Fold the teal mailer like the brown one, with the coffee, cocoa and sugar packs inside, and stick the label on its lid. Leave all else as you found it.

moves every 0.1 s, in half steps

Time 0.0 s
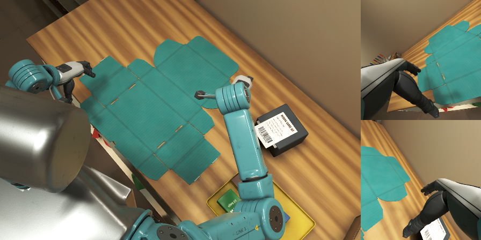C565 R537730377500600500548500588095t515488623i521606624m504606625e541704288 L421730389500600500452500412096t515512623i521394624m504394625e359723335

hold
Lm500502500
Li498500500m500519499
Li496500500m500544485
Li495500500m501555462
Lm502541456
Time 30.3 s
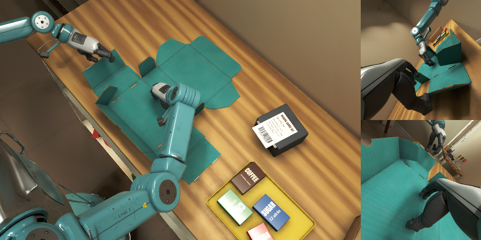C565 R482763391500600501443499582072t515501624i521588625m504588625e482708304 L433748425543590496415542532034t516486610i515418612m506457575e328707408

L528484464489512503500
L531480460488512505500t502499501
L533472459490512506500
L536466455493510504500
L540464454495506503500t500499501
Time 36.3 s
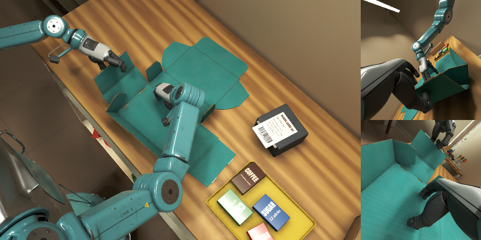C565 R485762390500600500441500581067t515506624i521588625m504588625e483707304 L445738409549585482422552536030t518483610i515419612m506457583e337709409

R526516488500496502500 L499458506502504509500t499500500m500501495
R516532492 L502460509504508516500t498502501m500501494
R507542496 L505466512507510522500t498503502
R506544493498500500500 L511470515508512527500t499504501m500499496
R507544489t497500500m500502501 L513472516510512527500t499503501
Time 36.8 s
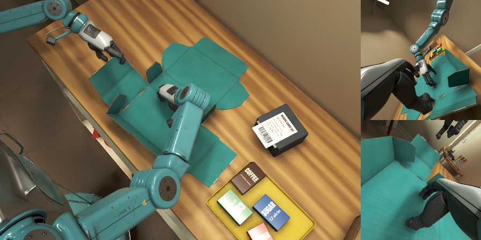C565 R487763390500600501440499580069t518503624i521588625m504587624e483705306 L445728412531594484418535545033t516486611i515419612m506457576e343700415

R507544489t496501500m500503501 L512476519510514527500
L509480523510514525500
Rt495501501i500501501 L510486527513516524500
Rt494501501m499504502 L509492529513516522500
L507496520509512515500
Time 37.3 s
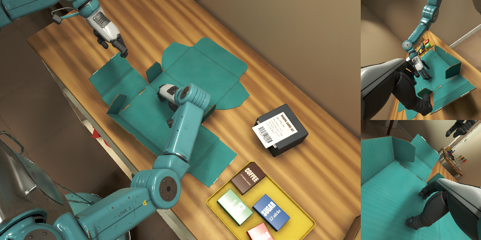C565 R487763390500600501440499580069t518504625i522589626m505588625e483705306 L446723418509599492420512559035t515488611i515419612m506457575e357692419

Rt493501500i499502500
Rt492501500m499504501
Rm499505502
Rt492501499m499505501
Rt491501499
Rm499506501 L504504507
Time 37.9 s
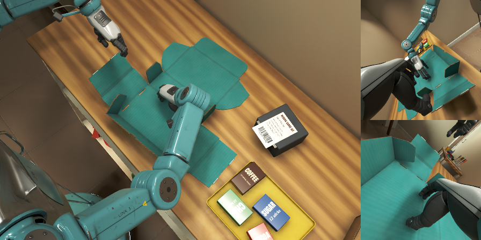C565 R487763389500600501440499580069t517504624i521589626m504588625e483706306 L446723418508599492421511560035t515488611i515419612m506457575e359691419

Rt490501500
Ri500502499
Rt490501500
Rt489501500m499506502
Ri500499500
Rm499507502 Lt500501501i500499502
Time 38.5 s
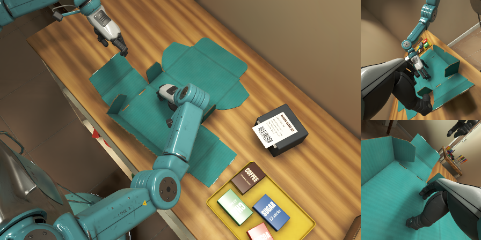C565 R487763390500600500441500581070t517504625i521591625m504588625e483705306 L446723418508599492421511560035t515488611i515419612m506457575e359691419

Rt488502499m499508502 Lt501505506i500493508m500499511
Lt502513511i503485512m499485534
Lt500519510i504480509m498463546
Rt488502499m499509502 Lt499518505i505485503m499443536
Rt487502499 Li504494500m500458516
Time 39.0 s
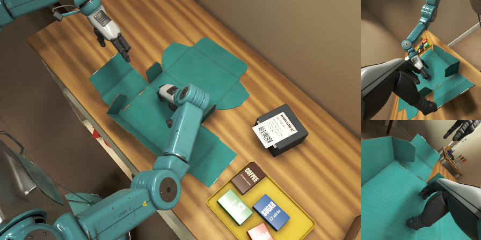C565 R487763390500600501441500581069t517504624i521590625m504588625e483706306 L446723418508599492421511560082t516507623i519397624m504423623e359691419

Lt500505500i502498500m500476502
Rm500510502 Lt500502500m500487500
hold
Rt486502499 Lm500495500
R506542493 L498508510499498498500t500496501i500504501m500508499
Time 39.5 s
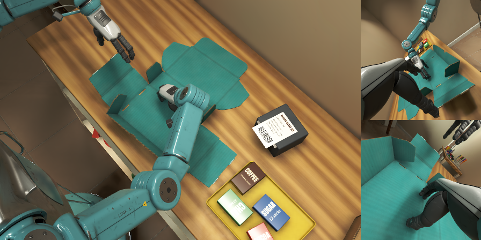C565 R487763389500600501441499581069t516504624i521590625m504588625e483706305 L446723418508599492421511560096t515512623i521394624m504394626e359691419

R501536496m499510502 L485514517494496492500t500490501i500510501m500512500
R491532502m499511502 L476520523491496487500t500488501i500512501m500512500
R483532510t492503499 L471522526489496485500t500487500i500512500m500512500
R474530514t496504499 L469522525491494485500t500488500i500511500m500512500
R469530517t500505500m499516502 L468520527491494487500t500488500i500511500m500512500
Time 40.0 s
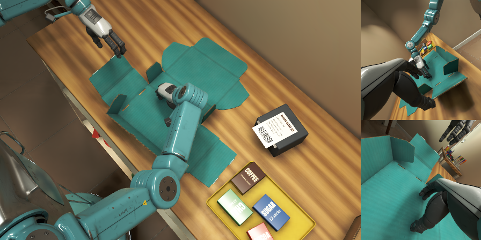C565 R486763392500600502441498581069t503502623i521589625m504585625e482706306 L440727423519597486420524555068t515495624i521411626m504412625e349695418

R465530518t503506501m499517503 L469520525489496487500t500487500i500511500m500512500
R465530518t505506501m500518502 L469522525489496485500t500489500i500511500m500512500
R465532516t507507502i500501501m500519502 L469522525491494485500t500490500i500512500m500511500
R470538511t509507502m500519502 L469522523491494485500t500491500i500506500m500505500
R476540504t511507502m500520501 L469522523489496485500t500498500i500505500m500503500
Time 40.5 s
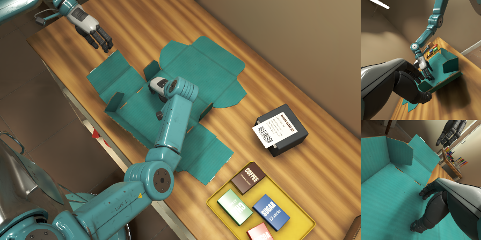C565 R479763397500600503441498580072t505502623i521590626m504589625e478705311 L432731428533592479422539549035t515479625i521428626m504429625e340699416

Rt513508502 L469522523489496487500t500497500
R491542494t513509501 L471522526491494487500t500497499i500505499m500502499
Rt514510501i500500499m501507500 L471522526491494485500t500499500i500501500m500501500
Rt515511501m501505501 L476518521493496488500t500499500
Rt516511501m501503501 L489512512495498495500
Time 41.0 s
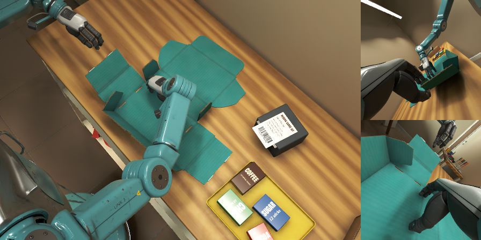C565 R478763398501600503440498580077t509501623i521590625m504598625e477704312 L424736434545585473426553542030t515476624i521431626m504431625e335703412

Rt516512501m500501501
Rt515512501m500500501 L501502502
Rt514512501m500499501
R493542488t513511501m500498502 L514506495
Rm500497502 L541514477498502500500e519508499
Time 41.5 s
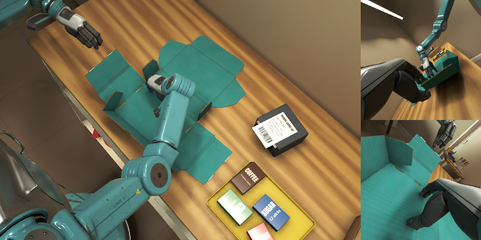C565 R478763399501600502440499580072t517505624i521589625m504596625e477704313 L424736434546585473426553541030t515476624i521431626m504431625e335704412

Rm501496502 L556522465
Rt508508500m501496501 L551526467
Rt505506501m501495501 L537530474
Rm501494501 L528532480
Rt502504501m501494501 L522530487
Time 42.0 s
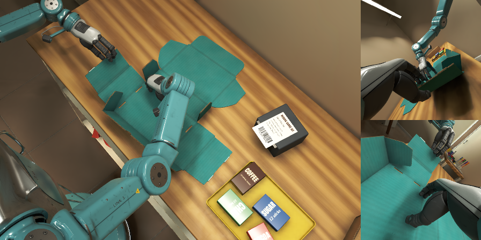C565 R478762399501600502440499580068t521508625i521589625m503594626e477704313 L435743425546584472426554541030t515476624i521431626m504431625e341708410

Rt501504500m502493500
Rt500503500m502493500 L504506499
Rt500503500m502492500
Rt499503500m502492500 L501502502
Rt498503500m502491500
Rt497502500
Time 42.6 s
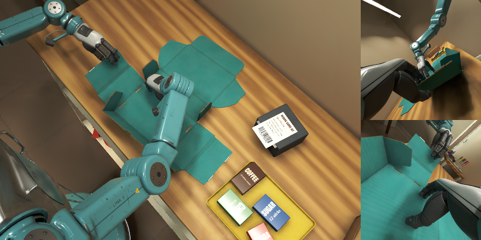C565 R477763399501600501441500580069t520506624i521589625m503592625e477704313 L436745424546584472426554541030t515476624i521431626m504431625e342709410

Rt496502500m502491500 L500500502
Rm503490500
Rt495502500 L502502500
Rt494502501
Rm503489501
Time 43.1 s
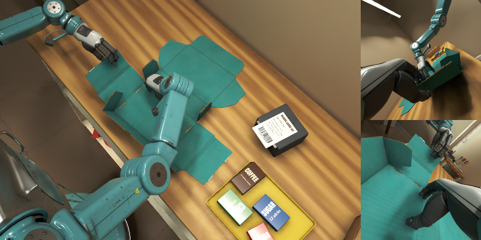C565 R477763399501600501441500581068t518505624i521589625m505587625e476704313 L436744424546584472426554541030t515476624i521431626m504431625e342709410

Rt494502501 Lt500498500i500503500m500502500
Rt494502501 Lt500495500i500506500m500505500
Rt494502500m501496501
Rt493502500 Lt500496500i500506500m500505500
Rt493501499m500498500 Lt499496500i500506500m500505500
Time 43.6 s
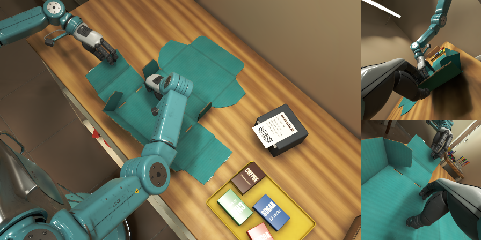C565 R476763399501600501441500581067t517505625i521589625m505586625e476704313 L436744424546584472426554541018t516471624i521438626m504437625e342709410

Lt499496500i500506500m500505500
Rt492501499m500499501 Lt500496500i500507500m500505500
Rm500500502 Lt500496500i500507500m500505500
Ri500500501 Lt500496500i500507499m500505500
Rm500501502 Lt500496500m500505500
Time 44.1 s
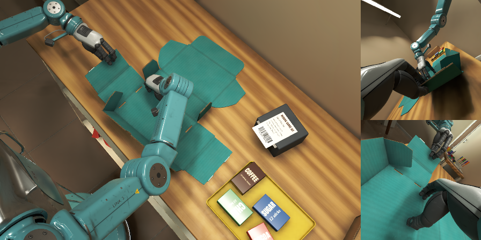C565 R476763399500600501441499581067t516506624i521590625m505586625e477704313 L436744424546584472427554541003t515465624i521448626m504444626e342709410

Rt492500500 Lt500495500m500505500
Rm500502502 Lt500496499i500503499m500501499
Rt491499500 Lt502485494i499510496m500504497
Rm500503502 Lt503474488i499517492m500508495
Ri500499499m500503501 Lt504470485i498520489m500510494
Rm500504501 Lt504472486
R507542487t491498499m500505501 Lt505472486i499521489m501510495
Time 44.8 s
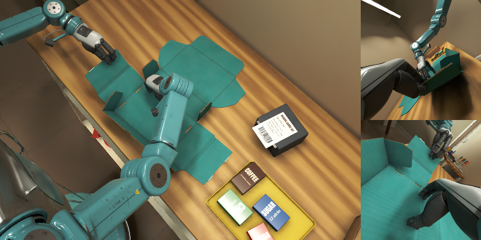C565 R476763398500600501441499581066t516506625i521589625m504587625e477704313 L436744424546584472427554541000t515461624i521450625m503447624e342709410

R507536487i500501500 Li498520490
R507528487t491497499m500505501
R507512487m500505502
R505496489t492496500m500504502
R502486492t500498500
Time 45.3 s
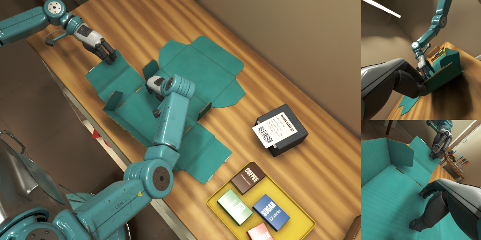C565 R477762397500600500440500580072t507503624i521590625m504593626e478706311 L436745424546584472426554541000t515461624i521450625m504447625e342709410

R501480496t506500500 L500502502
R501484494t507501500m500497499 L492502508500502500500
R504494493500502500500t505501500 L485502517500504500500
R504502491 L482500522500506500500
R504502493 L480500524500506500500
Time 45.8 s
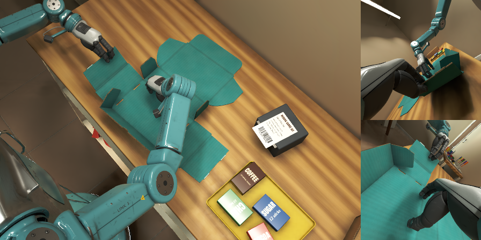C565 R478759395500600500441500581070t514504624i521590625m504590626e480706308 L434745427545584471428554543000t515461623i521450625m504447625e343708410

R504502493 L480502524500506500500
R504502493500502500500 L482502522500506502500
R504502491 L490500514
R504506491 L497502505
R501516494 L498502500502500500500
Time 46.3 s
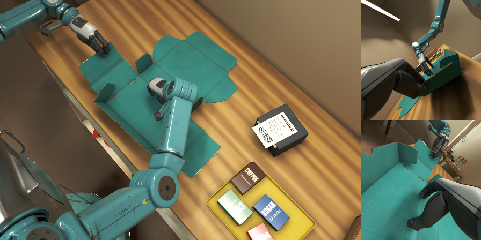C565 R479760393500600500442500581070t514504624i521590625m504590626e481707306 L430745431544584469429554546000t515461623i521450625m504447625e345706412

R501528496
R500538498
R500540500
R503542497
R504542493t500503501
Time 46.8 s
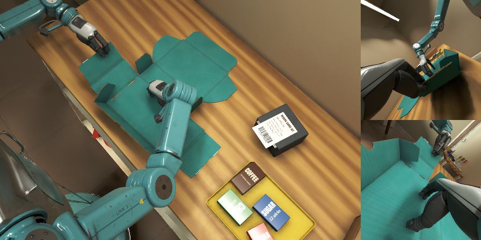C565 R479763394500600501442499581071t515502624i521589625m505587624e480707307 L430744431544584470429554546000t515461623i521450625m504447625e345706412

Rt500504501m499504501
hold
R504542491t500506501 L502502500500500502500
Ri500500501m499505502 L507500496507502512500
Rt500507501 L516496487515502524500
Rt499507501m498506502 L521494483519502532500e497470520
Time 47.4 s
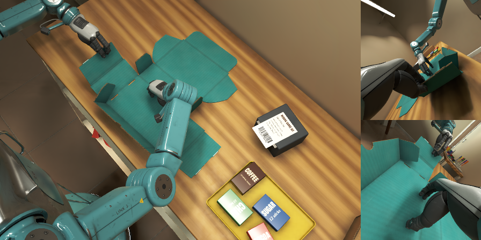C565 R479763394500600501442499581071t516501624i521589626m505587625e480707307 L431744430537589474426545549000t515461623i521450625m504447625e345705413

Rt499508501i500501500 L521498481520502534500
Rm498506501 L524502479520504534500i498521489
Rm498506501 L526506478521504532500
Rt499509500i499501500 L526510478521506532500
Rt499510500 L526512478521506532500
